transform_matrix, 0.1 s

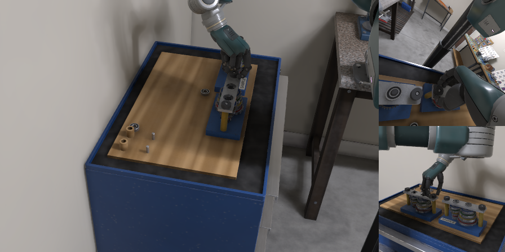R 422 -201 125, -3 1 -100, -92 39 3, 28, tips 15 26 124, 23 68 125, 6 69 125, -10 39 65, -22 39 59. Base. Camera 334 950 831, 14 -77 -62, -98 -21 3
matrix: -0.392 -0.920 -0.026 0.422 -0.920 0.392 0.011 -0.201 0.000 0.028 -1.000 0.125; gripper: 0.028; thumb: 0.015 0.026 0.124; index: 0.023 0.068 0.125; middle: 0.006 0.069 0.125; ring: -0.010 0.039 0.065; little: -0.022 0.039 0.059
base: 0.000 0.000 0.000

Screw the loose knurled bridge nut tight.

matrix: 0.095 -0.995 -0.025 0.422 -0.995 -0.095 -0.009 -0.202 0.007 0.026 -1.000 0.124; gripper: 0.027; thumb: 0.015 0.027 0.124; ring: -0.010 0.040 0.066; little: -0.021 0.039 0.058
